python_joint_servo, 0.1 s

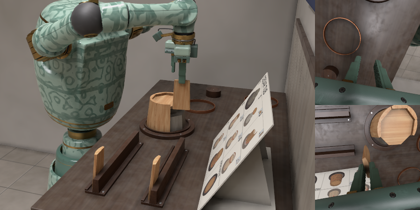R joints 125 22 -103 84 -96 104 2, 528 -79 235, -3 8 -100, -41 91 9, 11. L joints 133 65 -114 141 134 -100 29, 338 247 158, -1 0 -100, -96 -26 1, 30. Torso joints 262. Base. Camera 1056 -1100 586, -48 80 -36, 85 52 2
right.servo_j([2.181, 0.380, -1.796, 1.467, -1.676, 1.812, 0.040])
right.gripper.move(0.011)
left.servo_j([2.325, 1.133, -1.994, 2.464, 2.338, -1.747, 0.501])
left.gripper.move(0.030)
torso.move(0.262)
base.move(0.000, 0.000, 0.000)

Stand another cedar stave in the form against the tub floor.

right.servo_j([2.156, 0.264, -1.730, 1.484, -1.693, 1.766, 0.556])
right.gripper.move(0.008)
left.servo_j([2.325, 1.134, -1.994, 2.464, 2.337, -1.747, 0.501])
